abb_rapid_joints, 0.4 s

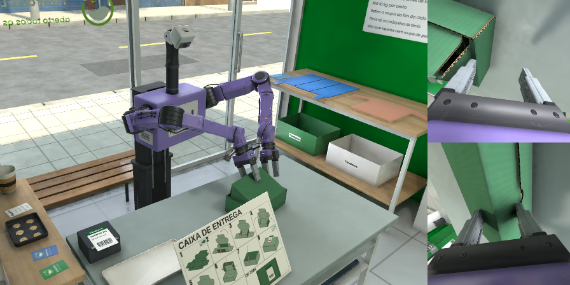R joints 115 10 61 98 -81 -72 21, 544 22 117, 51 0 -86, -86 -1 -51, 61. L joints 122 43 43 110 -84 -41 81, 563 161 85, 43 -24 -87, -1 96 -27, 80. Torso joints 763. Base. Camera 1353 -1212 1001, -58 69 -44, 75 66 5
T_ROB_R: MoveAbsJ [114.8,9.9,61.1,97.6,-80.9,-72.1,21.4], vmax, fine, tool0;
T_ROB_R: g_MoveTo 61.3;
T_ROB_L: MoveAbsJ [121.9,43.3,43.1,109.6,-83.6,-41.3,81.0], vmax, fine, tool0;
T_ROB_L: g_MoveTo 80.1;
Set_torso [763.0];
Set_base [0.0,0.0,0.0];

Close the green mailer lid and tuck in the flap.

T_ROB_R: MoveAbsJ [105.8,7.5,67.5,77.1,-49.2,-86.0,-0.5], vmax, fine, tool0;
T_ROB_R: g_MoveTo 60.6;
T_ROB_L: MoveAbsJ [121.4,42.2,42.8,109.0,-83.5,-41.9,81.0], vmax, fine, tool0;
T_ROB_L: g_MoveTo 79.7;
